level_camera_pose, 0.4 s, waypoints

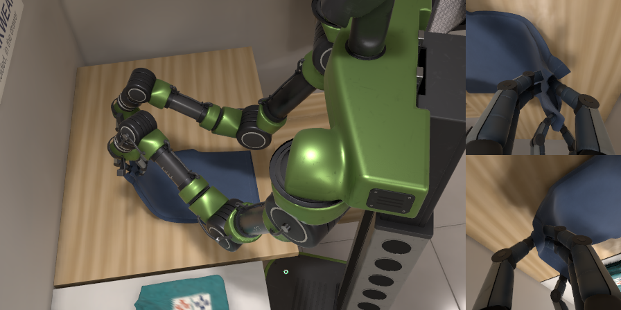R -367 1147 961, 0 99 -13, 94 -5 -33, 0, tips 0 -10 145, 12 7 146, -12 6 147. L -345 1146 846, 6 99 12, -99 5 12, 1, tips 0 14 144, 12 -4 146, -12 -4 147. Base. Camera 1453, -4 79 61, 100 5 0
R408787490500599487594495467000t500500500i500500500m500500500 L414787462506599512401505512001t500500500i500500500m500500500 B500500500

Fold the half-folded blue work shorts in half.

R421775492497599488593498464000t500525486i500480490m500478488 L426775463503599512401502511000t500482492i500513494m500516492
